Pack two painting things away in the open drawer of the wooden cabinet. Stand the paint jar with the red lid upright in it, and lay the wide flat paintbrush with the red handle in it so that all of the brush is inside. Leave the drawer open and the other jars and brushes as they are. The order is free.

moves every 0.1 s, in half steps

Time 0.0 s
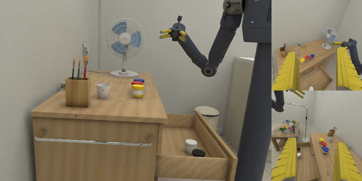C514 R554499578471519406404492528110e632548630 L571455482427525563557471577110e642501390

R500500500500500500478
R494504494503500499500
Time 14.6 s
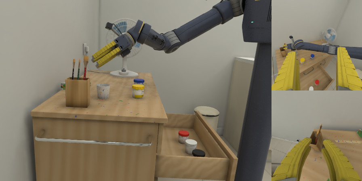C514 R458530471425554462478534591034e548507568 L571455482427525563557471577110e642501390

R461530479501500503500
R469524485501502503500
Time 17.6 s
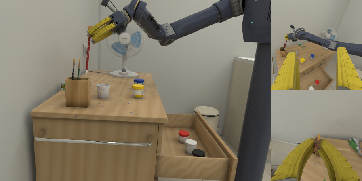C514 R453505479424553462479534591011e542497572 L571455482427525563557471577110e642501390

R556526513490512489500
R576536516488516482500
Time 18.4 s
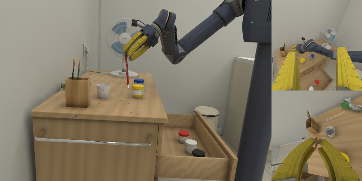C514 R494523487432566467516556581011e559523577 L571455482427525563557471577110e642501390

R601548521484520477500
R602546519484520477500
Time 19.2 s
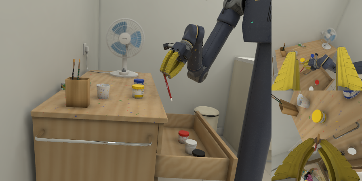C514 R538543496447578467556562556011e596550576 L571455482427525563557471577110e642501390

R595558519483522475500
R587564516481522474500
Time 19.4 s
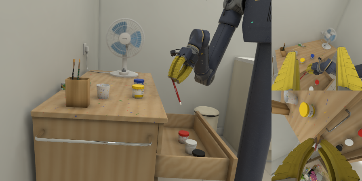C514 R548549498451580465566560546011e607554577 L571455482427525563557471577110e642501390

R576572516481522474500
R564578515482522476500
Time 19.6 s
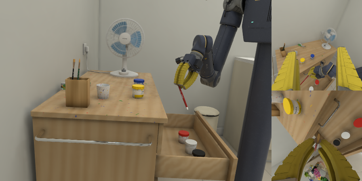C514 R556557499456582463575556536011e617557580 L571455482427525563557471577110e642501390

R549586513482522476500
R534592510481522474500
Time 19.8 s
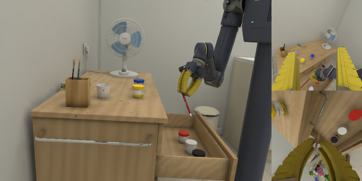C514 R561567501460583461582551526011e625559585 L571455482427525563557471577110e642501390

R517598506481522474500
R504604505480522475500
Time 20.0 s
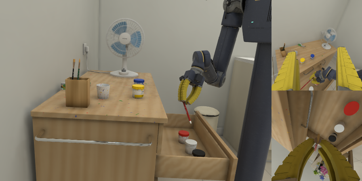C514 R562578501465584458589544515011e630559589 L571455482427525563557471577110e642501390

R491606503482520476500e520500528
R480606501482520476500e509500515
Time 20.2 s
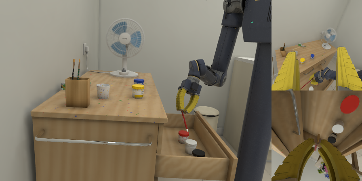C514 R561587501468584456592538507011e632559592 L571455482427525563557471577110e642501390

R475608498483520479500e500500507
R471608500483520479500e492500502
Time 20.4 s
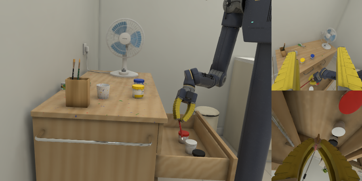C514 R558602501473583452596529496011e632559593 L571455482427525563557471577110e642501390

R471606500484516480500e485500497
R472602499488514485500
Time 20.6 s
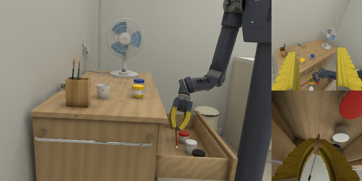C514 R556611501475583449597523490011e630559593 L571455482427525563557471577110e642501390

R477592499492510490500
R479580499494506494500
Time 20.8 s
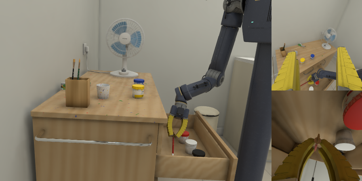C514 R553621501477582448597518485011e628559591 L571455482427525563557471577110e642501390

R481566500
R487552498
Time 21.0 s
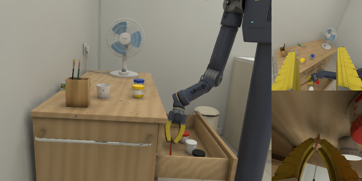C514 R551630501477582447597517484011e625558590 L571455482427525563557471577110e642501390

R491536499
R496524499502500501511
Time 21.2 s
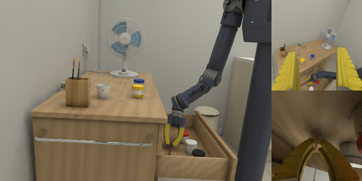C514 R550634501477582447597517484011e623558589 L571455482427525563557471577110e642501390

R496510499
R498502499
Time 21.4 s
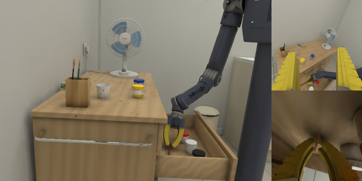C514 R550635501477582447597517484011e623558588 L571455482427525563557471577110e642501390

hold
hold
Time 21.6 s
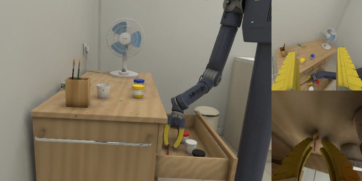C514 R550635501477582448597517484023e623558588 L571455482427525563557471577110e642501390

hold
hold
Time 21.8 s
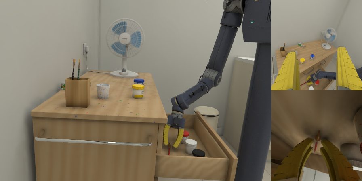C514 R550635501477582448597517484023e623558588 L571455482427525563557471577110e642501390

hold
hold
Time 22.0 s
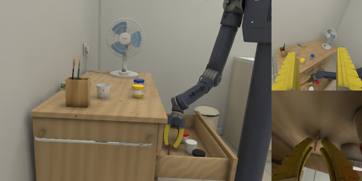C514 R550635501477582448597517484023e623558588 L571455482427525563557471577110e642501390

hold
R500490500
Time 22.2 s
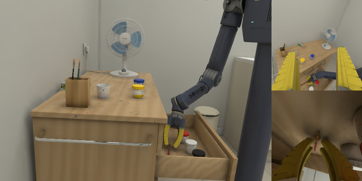C514 R550634501477582448597517484023e623558588 L571455482427525563557471577110e642501390

R500476500
R500454500
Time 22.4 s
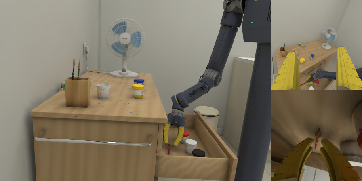C514 R550631501477582448597517484023e623558589 L571455482427525563557471577110e642501390

R502434501e516502513
R508418505e520502518
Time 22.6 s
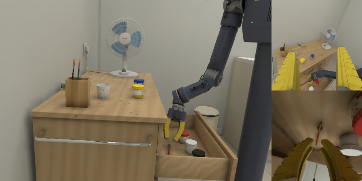C514 R550623501476582448597518484023e625558590 L571455482427525563557471577110e642501390

R515408510e522500524
R522404517e523500527
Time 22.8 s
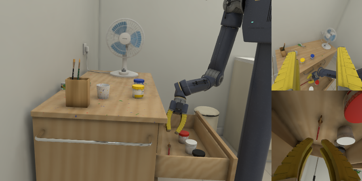C514 R551615502476582448597518484023e627558593 L571455482427525563557471577110e642501390

R530408524e525500531
R536412528e528498535
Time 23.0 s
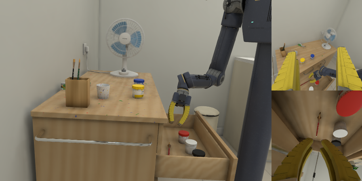C514 R555605505476582448597518484023e630558596 L571455482427525563557471577110e642501390

R543418533498498499500e531498537
R545428534
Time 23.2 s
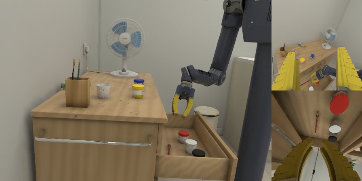C514 R561593509477582447597518484023e634558600 L571455482427525563557471577110e642501390

R541438532
R531456522
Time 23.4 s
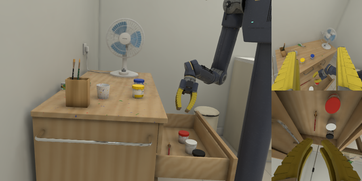C514 R564588512476582447597518484023e637558604 L571455482427525563557471577110e642501390

R520472513
R510488507
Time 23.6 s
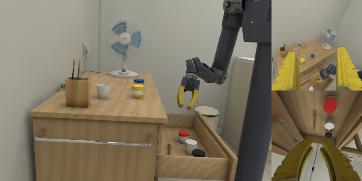C514 R566585514477582447597518484023e638557605 L571455482427525563557471577110e642501390

R502496501
hold
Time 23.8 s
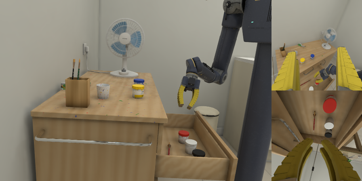C514 R567585514477582447597517484023e638557606 L571455482427525563557471577110e642501390

R500500500
hold
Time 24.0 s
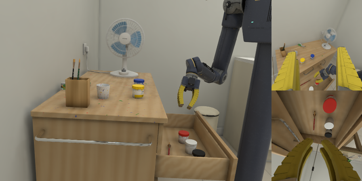C514 R567585514477582447597517484023e638557606 L571455482427525563557471577110e642501390

hold
hold
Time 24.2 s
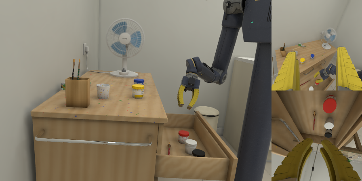C514 R567585514477582447597517484023e638557606 L571455482427525563557471577110e642501390

hold
hold
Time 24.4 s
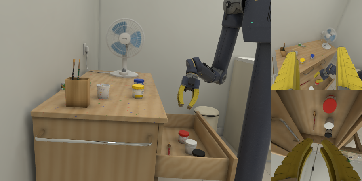C514 R567585514477582447597517484023e638557606 L571455482427525563557471577110e642501390

hold
hold
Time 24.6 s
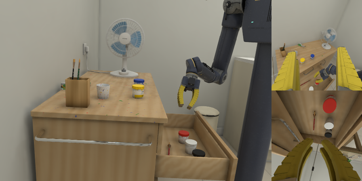C514 R567585514477582447597517484023e638557606 L571455482427525563557471577110e642501390

done
